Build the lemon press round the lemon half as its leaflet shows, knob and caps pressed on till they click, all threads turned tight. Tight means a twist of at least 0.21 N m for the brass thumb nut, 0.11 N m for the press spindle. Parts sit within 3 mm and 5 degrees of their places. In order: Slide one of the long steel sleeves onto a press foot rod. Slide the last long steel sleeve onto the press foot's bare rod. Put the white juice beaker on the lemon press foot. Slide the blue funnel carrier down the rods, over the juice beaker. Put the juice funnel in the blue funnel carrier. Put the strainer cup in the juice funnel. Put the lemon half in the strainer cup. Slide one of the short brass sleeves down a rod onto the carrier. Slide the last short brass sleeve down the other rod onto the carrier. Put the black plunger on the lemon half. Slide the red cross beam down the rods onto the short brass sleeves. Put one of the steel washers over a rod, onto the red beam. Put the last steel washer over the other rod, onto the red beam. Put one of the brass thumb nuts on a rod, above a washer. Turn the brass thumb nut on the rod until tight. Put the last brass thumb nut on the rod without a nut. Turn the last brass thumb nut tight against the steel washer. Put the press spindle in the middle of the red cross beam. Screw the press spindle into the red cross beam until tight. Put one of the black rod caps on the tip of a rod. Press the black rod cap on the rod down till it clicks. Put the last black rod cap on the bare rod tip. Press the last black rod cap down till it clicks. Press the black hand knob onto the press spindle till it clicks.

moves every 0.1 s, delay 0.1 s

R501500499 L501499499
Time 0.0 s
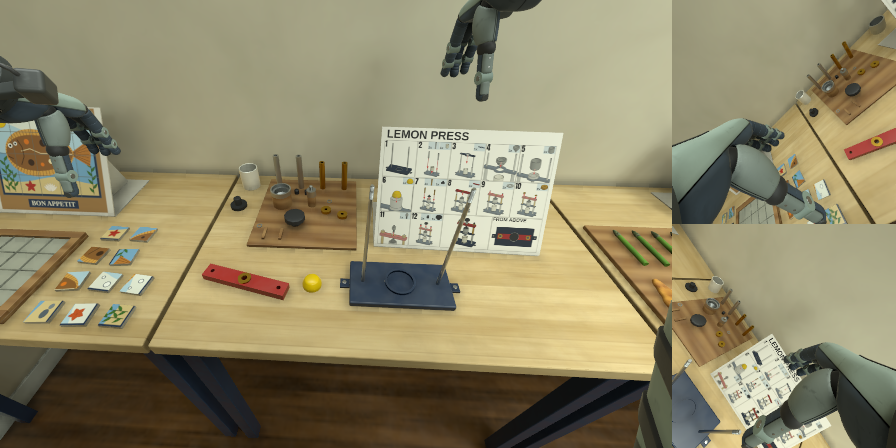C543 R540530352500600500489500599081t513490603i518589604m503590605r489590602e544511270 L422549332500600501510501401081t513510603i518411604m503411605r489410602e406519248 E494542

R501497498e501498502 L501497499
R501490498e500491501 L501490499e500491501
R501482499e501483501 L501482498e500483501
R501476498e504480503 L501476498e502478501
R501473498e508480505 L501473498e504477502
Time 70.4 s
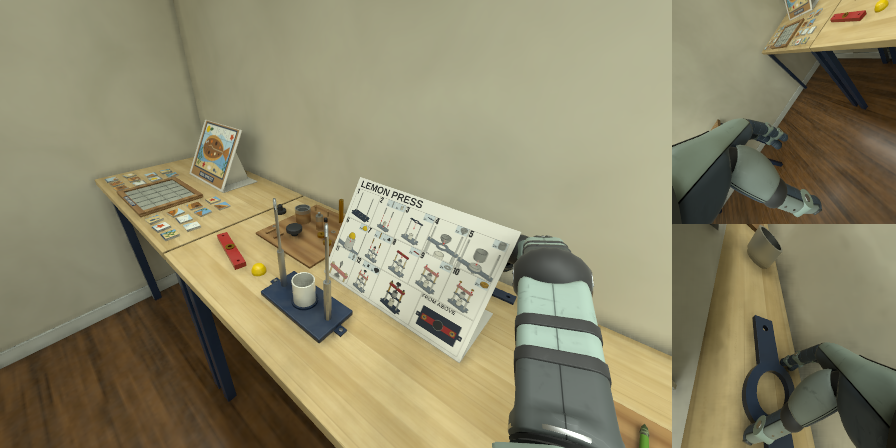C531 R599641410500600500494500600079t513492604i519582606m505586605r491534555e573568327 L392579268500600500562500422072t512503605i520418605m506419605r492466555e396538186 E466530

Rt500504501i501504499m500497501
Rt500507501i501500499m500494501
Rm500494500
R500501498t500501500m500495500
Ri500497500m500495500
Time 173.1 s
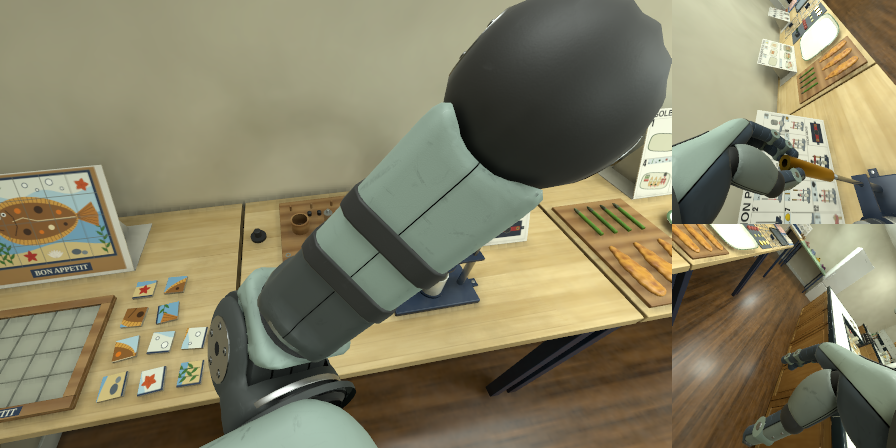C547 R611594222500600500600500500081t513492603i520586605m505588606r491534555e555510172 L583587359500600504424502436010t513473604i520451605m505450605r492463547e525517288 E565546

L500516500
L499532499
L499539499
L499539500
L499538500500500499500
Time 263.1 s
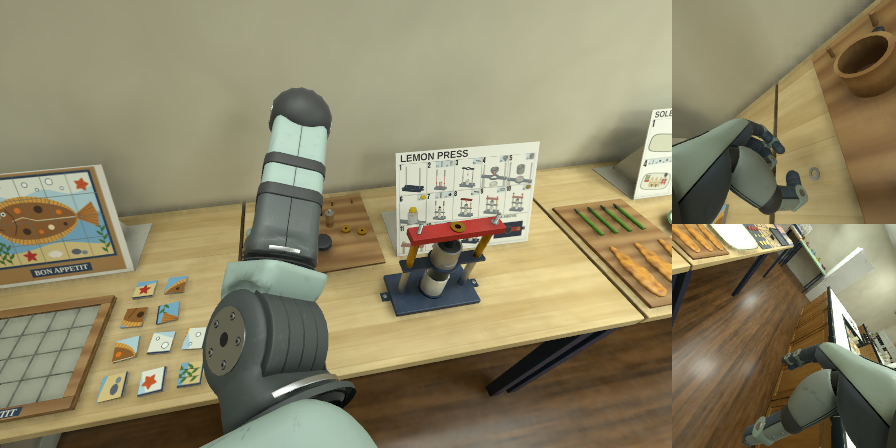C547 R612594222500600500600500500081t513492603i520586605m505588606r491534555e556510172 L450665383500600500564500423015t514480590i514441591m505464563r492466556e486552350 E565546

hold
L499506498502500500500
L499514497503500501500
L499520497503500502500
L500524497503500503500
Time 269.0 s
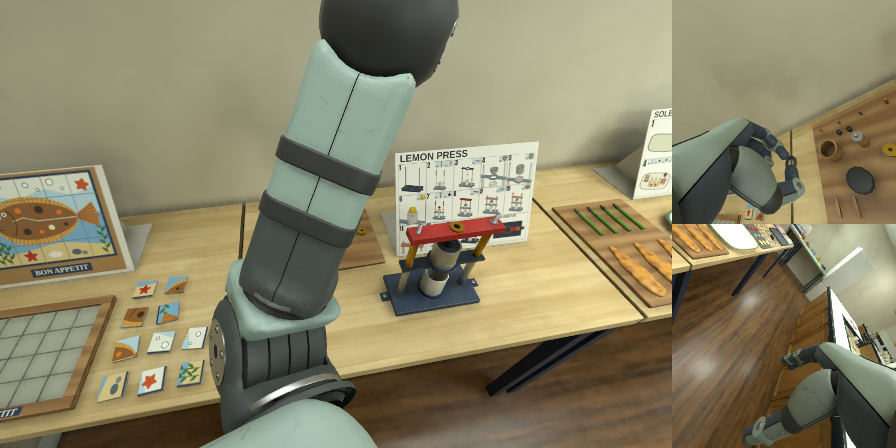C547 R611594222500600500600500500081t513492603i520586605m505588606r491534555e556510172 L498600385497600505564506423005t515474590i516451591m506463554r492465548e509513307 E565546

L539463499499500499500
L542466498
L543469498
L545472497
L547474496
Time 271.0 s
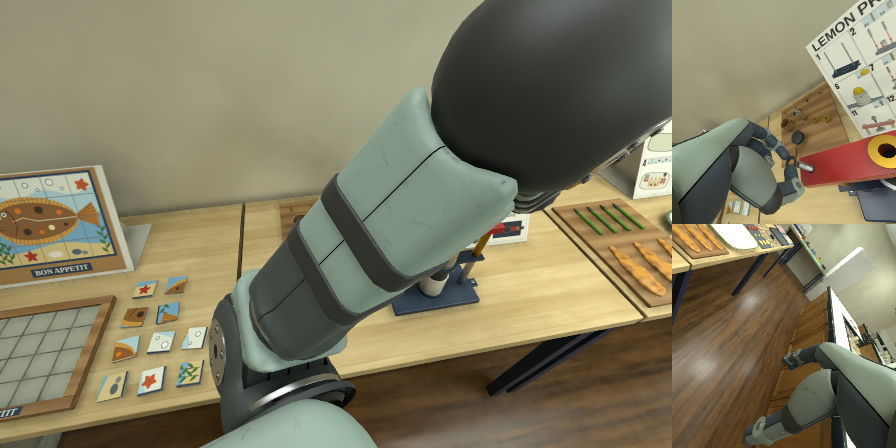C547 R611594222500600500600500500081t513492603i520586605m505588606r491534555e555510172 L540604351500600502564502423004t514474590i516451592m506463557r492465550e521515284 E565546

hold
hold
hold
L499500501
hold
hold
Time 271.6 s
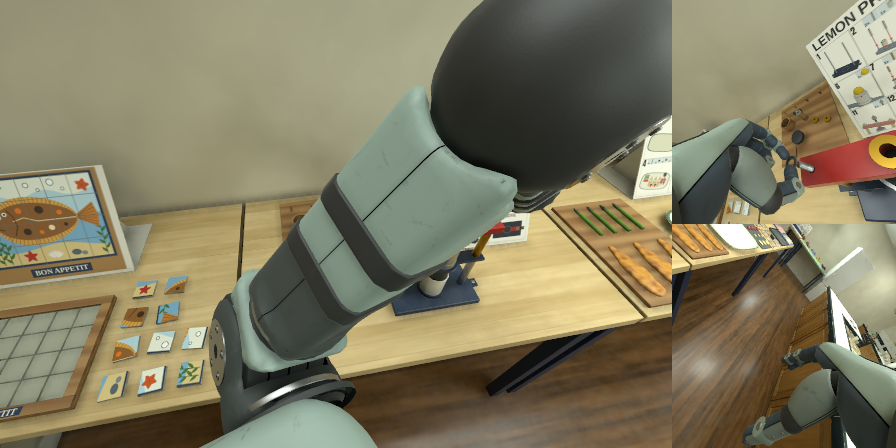C547 R611594222500600500600500500081t513492603i520586605m505588606r491534555e555510172 L540604352500600502564502423004t514474590i516451592m506463557r492465550e521515285 E565546

Lt500497499i500504498
hold
hold
L498500500503500499500
L498501499506500499500
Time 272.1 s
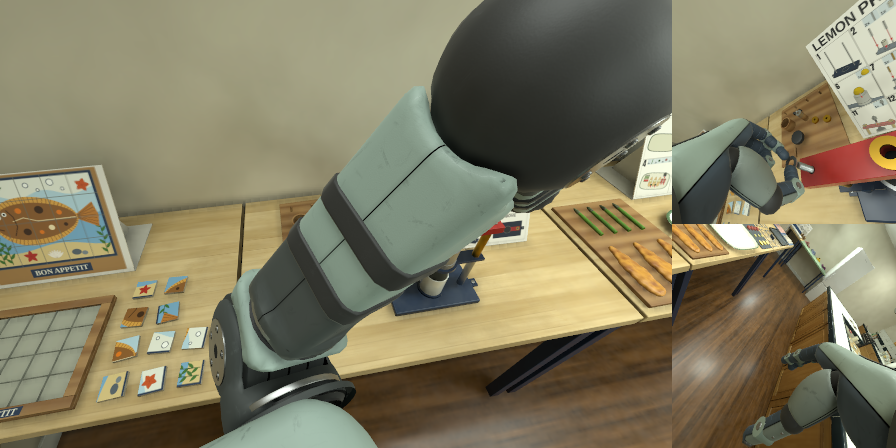C547 R611594222500600500600500500081t513492603i520586605m505588606r491534555e555510172 L540604352500600503564502423004t514474590i515451592m506463557r492465550e522515284 E565546

L499502499507500500500e504502498
L499502499506500500500
L499503499504500500500e502502504
L499505499e501501508
L498506500e501502510
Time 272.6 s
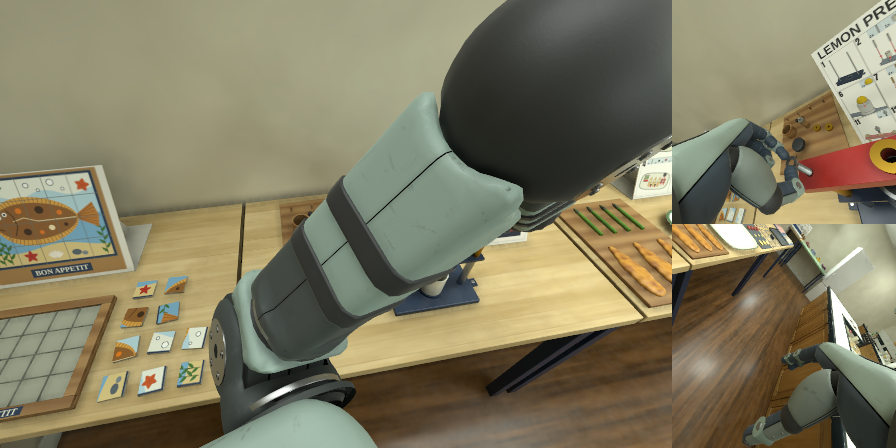C547 R611594222500600500600500500081t513492603i520586605m505588606r491534555e555510172 L540606352500599513564510424004t514474590i515451592m506463557r492465550e522515285 E565546

L498506500e502502509
L499503500
hold
hold
hold
L499504500
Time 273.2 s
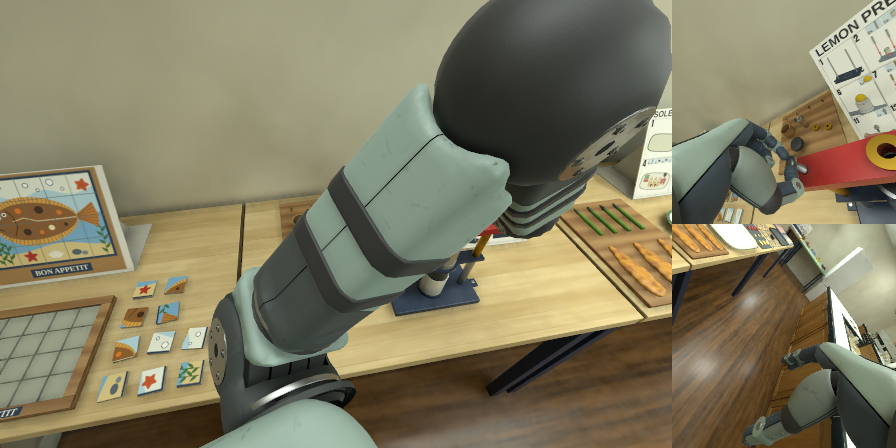C547 R611594222500600500600500500081t513492603i520586605m505588606r491534555e555510172 L540608352500599513564510424004t514474590i515451592m506463557r492465550e523516287 E565546

L499508500
L499511500
L499512500
L499510499
L499507499
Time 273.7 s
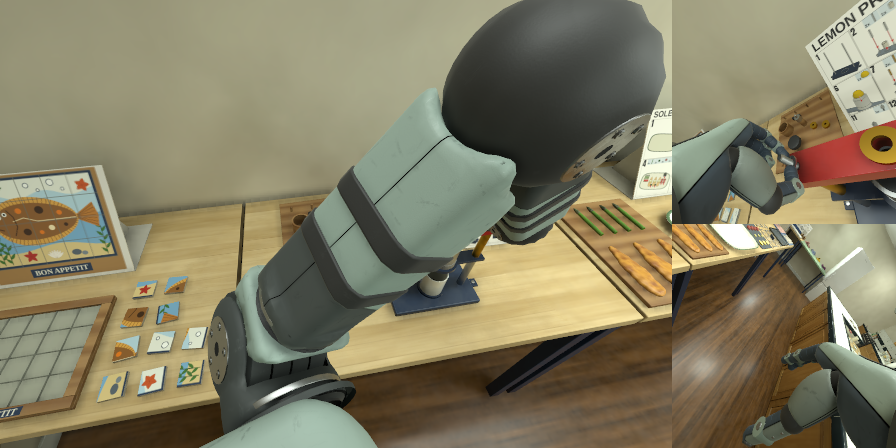C547 R611594222500600500600500500081t513492603i520586605m505588606r491534555e555510172 L540613352500599513564510424004t514474590i515451592m506463557r492465550e525518290 E565546

hold
L498502499
hold
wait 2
Lt500499500i500501500
Lt500501500i500499500
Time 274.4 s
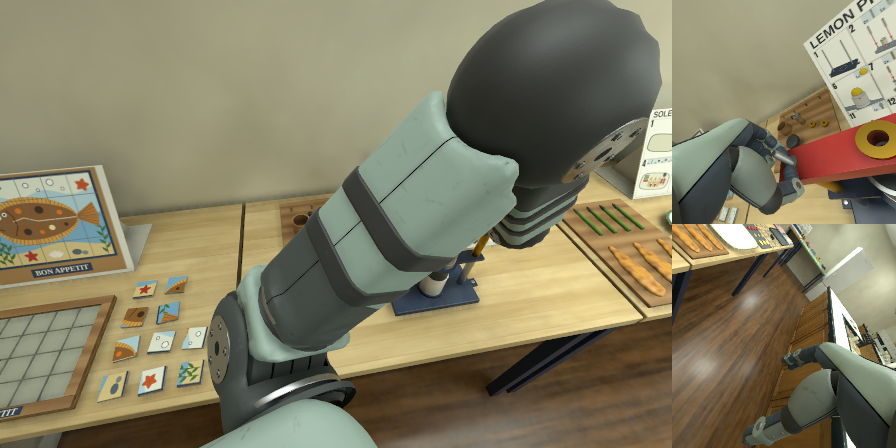C547 R611594222500600500600500500081t513492603i520586605m505588606r491534555e555510173 L541614352501599513564510424004t514474590i515451592m506463557r492465550e526518290 E565546

hold
Lt500502500i500499500
Li500498500
Lt499505501i499496500
Lt499508502i498491500m500500502r500500502
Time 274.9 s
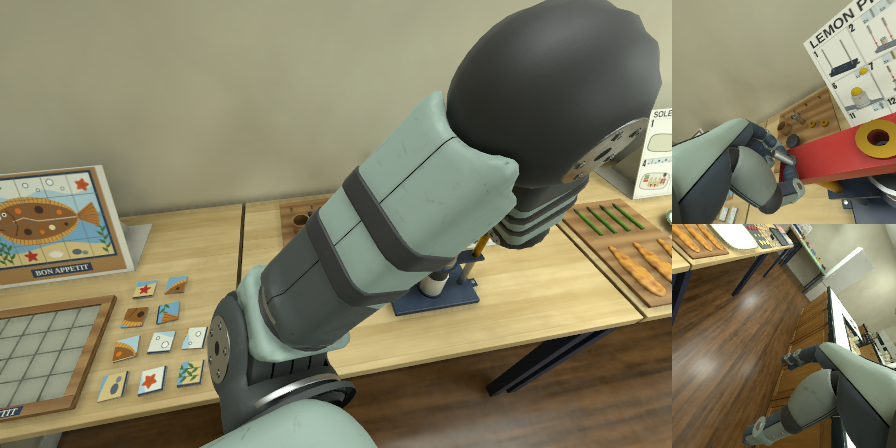C547 R611594222500600500600500500081t513492603i520586605m505588606r491534555e555510172 L540614352501599513564510424007t514475589i515448592m506463557r492465550e526518290 E565546

Lt499508502i498491500m500501503r500501503
Lt499508503i499494500m500501504r500501504
Lt500509502m500500503r500501503
L500496499t500510502i500497500m500500502
L500489500t500510502i500498500m500500502r500500501
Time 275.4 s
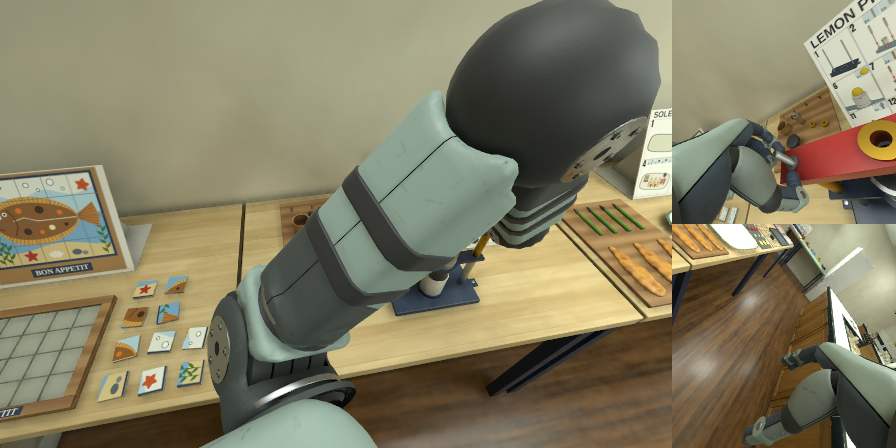C547 R611594222500600500600500500081t513492603i520586605m505588606r491534555e555510172 L541613352501599512564509424020t514485590i514441592m506463561r492466554e525518290 E565546

L499478500t500504501r500500501
L498471499t500497500
L498474499t500493499
L498482500
L499492500
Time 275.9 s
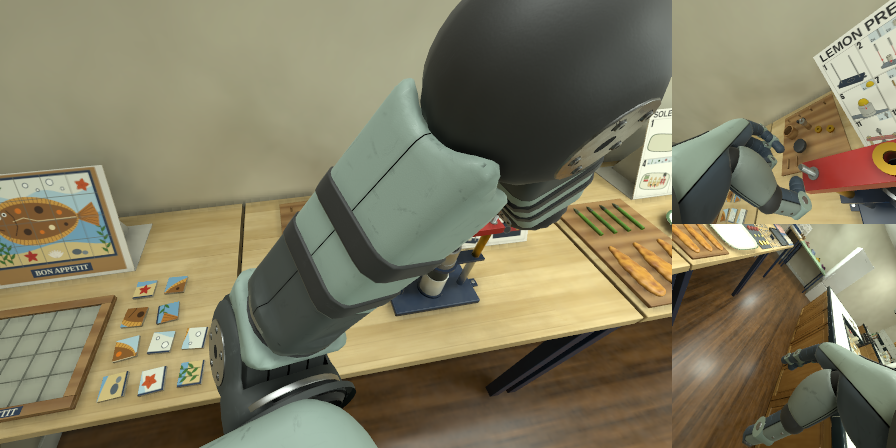C547 R611594222501600500600499500081t513492603i520586605m505588606r491534555e555510173 L540602352501599513564509424020t514484591i514439592m506464563r492466555e520514285 E565546

hold
hold
L499499500
hold
Lt500501502i500497504m499500503
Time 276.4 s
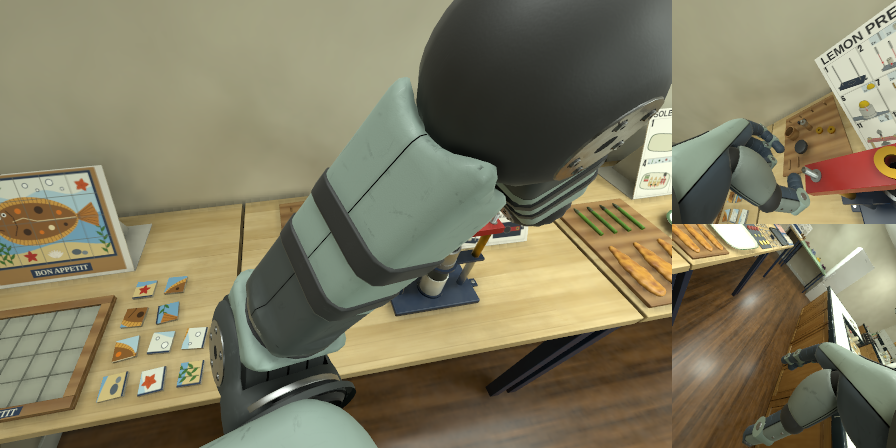C547 R611594222500600500600500500081t513492603i520586605m505588606r491534555e555510172 L540601352500599513564510424019t514483591i514439592m506464563r492466555e519514284 E565546

Lt501508510i501488511m499497518
Lt502519514i501478513m499479536
L499500500t499524511i503476508m500459538
Lt499520504i505486502m501450525
Lt498511499i505493499m501464509
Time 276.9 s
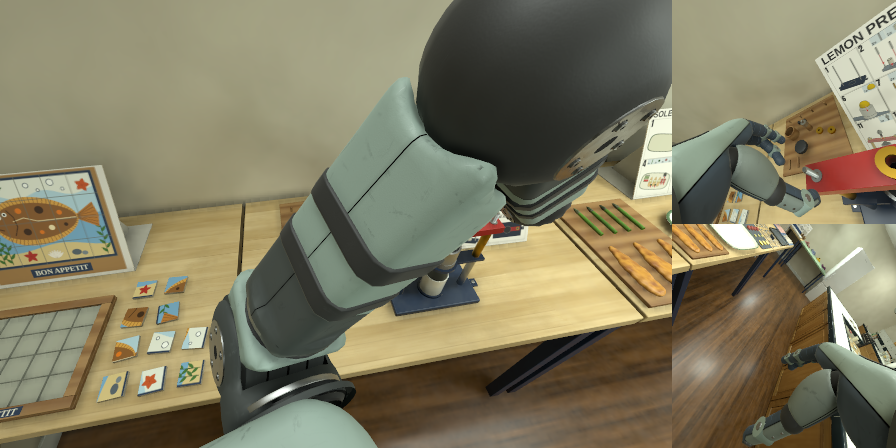C547 R611594222500600500600500500081t513492603i520586605m505588606r491534555e555510172 L540601352500599513564510424071t514505605i516413605m504430605r492466555e519514284 E565546

Lt499506499m501481501
hold
hold
L499499507500502500500t500494502i500502501m500501500
L500499517499506500500t500490501i500505501m500505499
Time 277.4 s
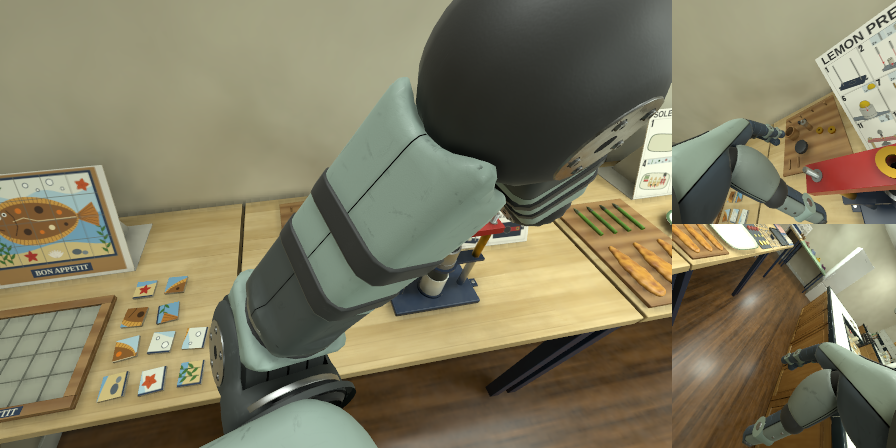C547 R611594222500600500600500500081t513492603i520586605m505588606r491534555e555510173 L540601354501599513562509422081t513508604i520411604m505412606r492466555e519514285 E565546

L500501531497510500500t500487501i500508501m500509500
L499505542497513501500t500488500i500510501m500511500
L494514546497514501500t500490500i500510500m500511500
L489525543497514501500t500496500i500511500m500511500
L484533537498512500500t500495500i500510500m500505500
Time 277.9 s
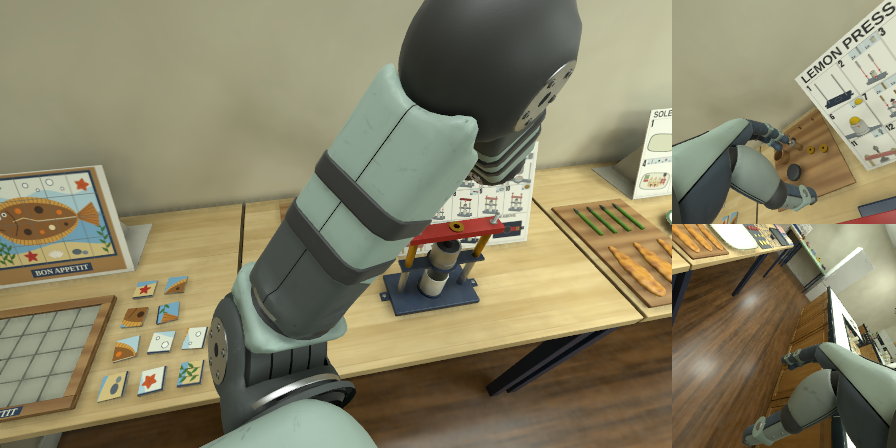C547 R611594222500600500600500500081t513492603i520586605m505588606r491534555e555510172 L539607374501600506543505410055t513493605i520425606m505426605r492466555e519517301 E565546

L482538532498510500500i500504500m500505500
L481540529499509500500t500499500i500499500m500501500
L481540528499509500500t500495500i500501500m500503500r500500499
L482540528499508500500t500499500i500501500m500501500r500500501
L481541528499507500500t500498500i500501500m500502500r499500500
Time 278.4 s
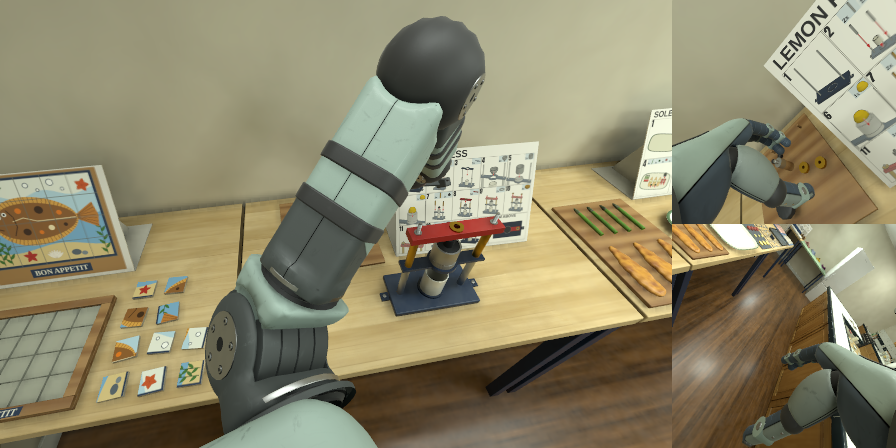C547 R611594222500600500600500500081t513492603i520586605m505588606r491534555e555510172 L530630391501600502527502404047t513489605i520430606m505430605r492466555e519529323 E565546

L481542526499506500500t500494499i500503499m500504499r500500498
L482542525499505500500t500501500i500501500m500501500r500500499
L483541523499504500500r500500501
L486537519500504500500
L492529510r500500501
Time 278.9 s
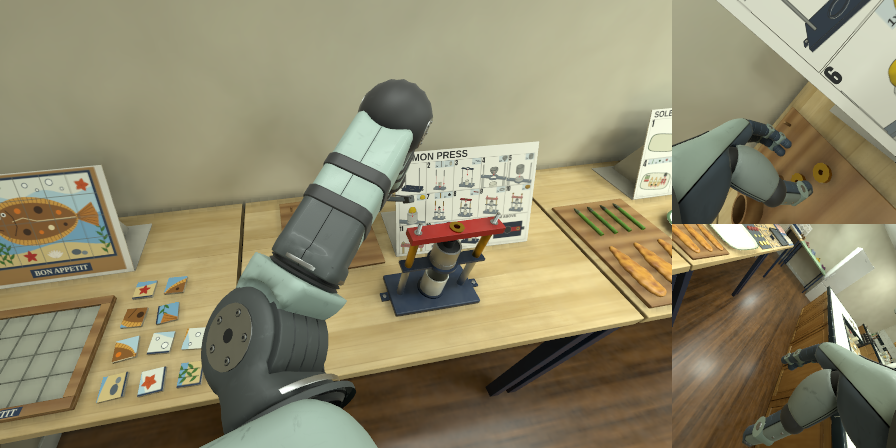C547 R611594222500600500600500500081t513492603i520586605m505588606r491534555e555510172 L520655405500600500517500401046t513490605i520431606m505432605r491466556e516548339 E565546

L497518502
L500508498
hold
hold
hold
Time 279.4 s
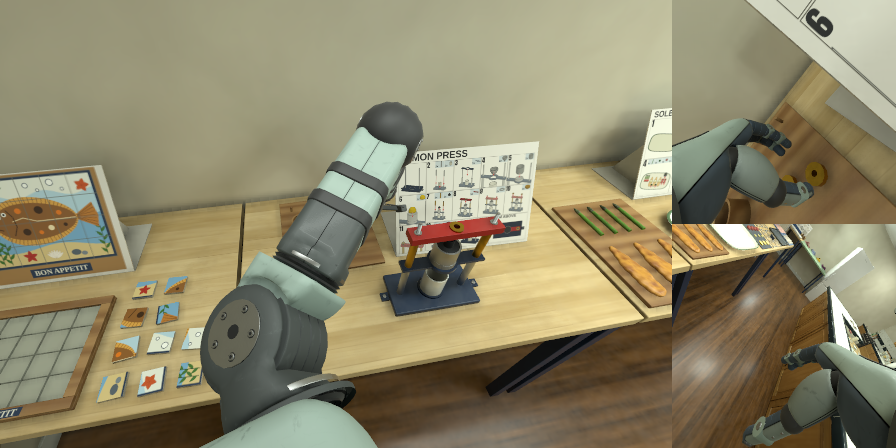C547 R611594222500600500600500500081t513492603i520586605m505588606r491534555e555510172 L520659406501600500517500401046t513490605i520431606m505432605r492466556e517553341 E565546

hold
hold
hold
L500498498
hold
hold
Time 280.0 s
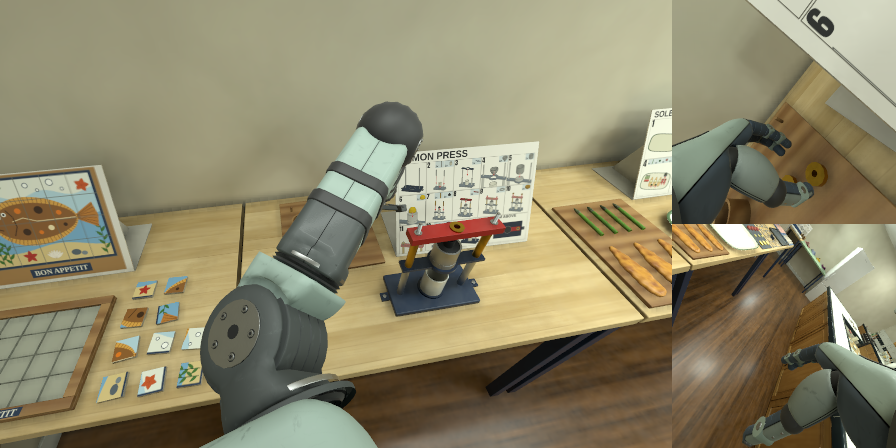C547 R611594222500600500600500500081t513492603i520586605m505588606r491534555e555510172 L520658406501600500517500401046t513490605i520431606m505432605r492466556e517553341 E565546

hold
L499504498
L499511498
L499518498
L499522498500500501500t500498500i500502500m500502500
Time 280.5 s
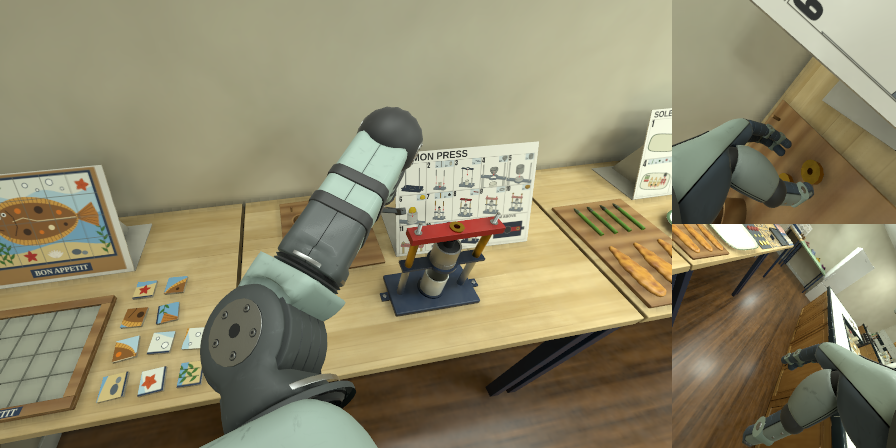C547 R611594222500600500600500500081t513492603i520586605m505588606r491534555e555510172 L520663405501600500517500401046t513490605i520431606m505432605r492466556e517557342 E565546

L499520498t500499500i500501500m500501500
L499513498500500500500t500495500i500502500m500502500r500500499
L499505499t500499500r501500500
Lr501500500
L500499498t500495499i500503499m500503499r500500499
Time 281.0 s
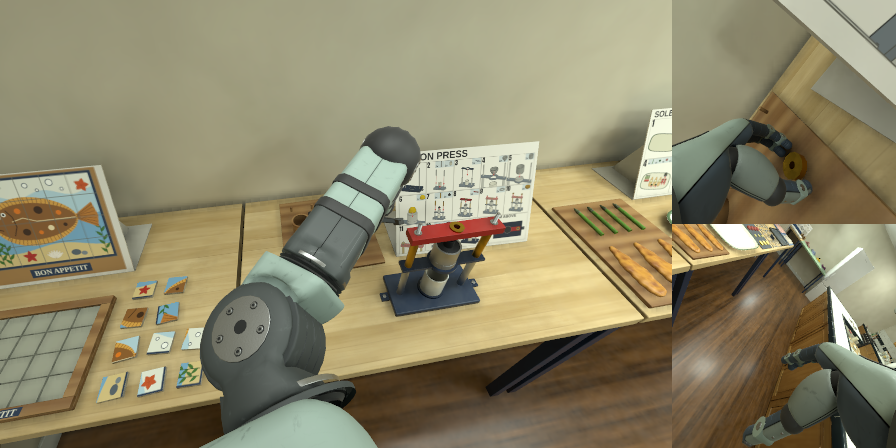C547 R611594222500600500600500500081t513492603i520586605m505588606r491534555e555510172 L520670405500600500517500401042t513487605i520433606m505434605r492466555e518563343 E565546

Lt500499500i500502500m500501500r499500500
Lt500496500i500504500m500504500
L499499499t500496500i500504500m500504500
Li500505500m500505500
Lt500496500i500505500m500505500
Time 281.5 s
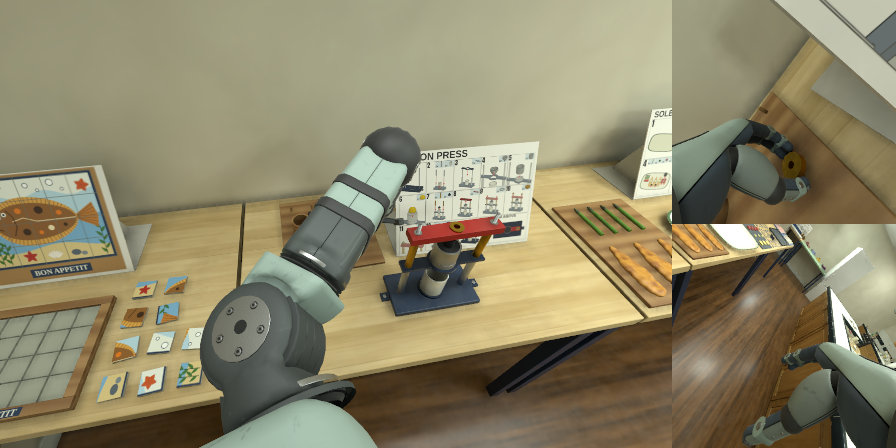C547 R611594222500600500600500500081t513492603i520586605m505588606r491534555e555510172 L520670405500600500517500401030t513482604i520439605m505439605r491466555e518563343 E565546

Lt500496500i500505500m500504500
Li500505500m500505500
Lt499496500i500505500m500505500
Lt499501500i501500500
Lt500497499i500502499m500500499
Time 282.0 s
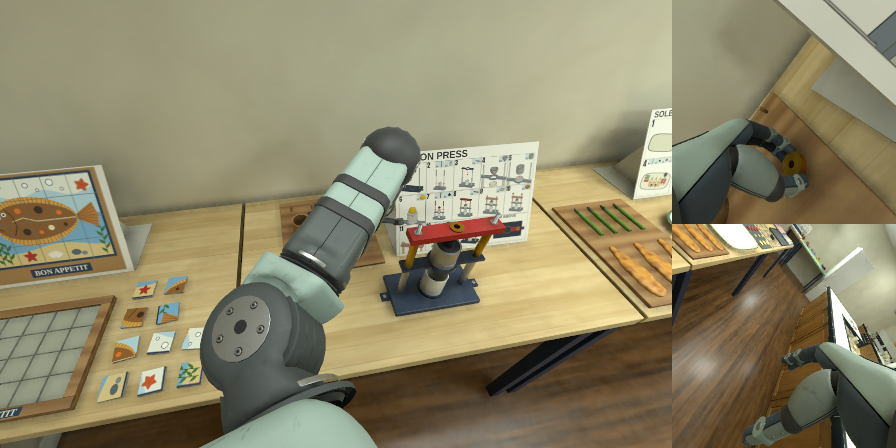C547 R611594222500600500600500500081t513492603i520586605m505588606r491534555e555510172 L520670405500600500517500401025t512481605i520443606m505444606r491466555e518563343 E565546

Lt501492498i500503499m500501499r500500499
Lt501488498i499505499m500502499r500500497
Lt501491498i499504499
Li499505499m500504499
Lr500500498
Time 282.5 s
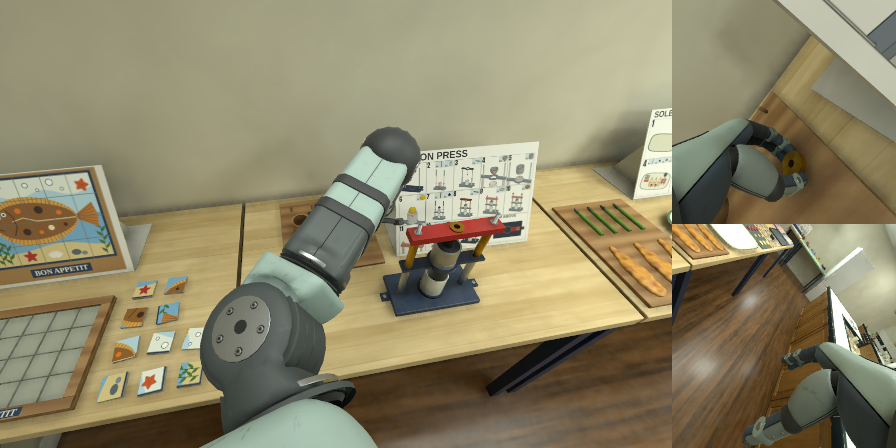C547 R611594222500600500600500500081t513492603i520586605m505588606r491534555e555510172 L520670405500600500517500401023t513479604i520443605m505443605r491466552e518563343 E565546

Lr500500498
Lr500500498
L500497499t501491499r500500498
L500492499r500499498
L501484497t501491498i499506499r500499498
L506473490r500499498
